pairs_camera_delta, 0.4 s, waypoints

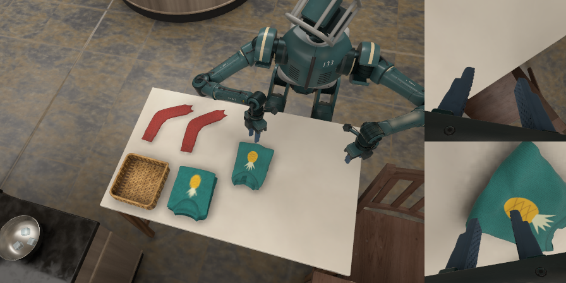R 188 -22 1473, 3 69 72, 47 63 -62, 36. L 572 65 1318, 9 46 89, 91 -39 12, 50. Base. Camera 1407, -8 -46 -88

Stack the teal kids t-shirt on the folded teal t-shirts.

R: position x=-12 y=-1 z=-6 rotation rx=+2.0 ry=-15.9 rz=-20.6 | L: position x=+0 y=+0 z=+0 | base forward=+0 left=+0 turn_left=+0.0
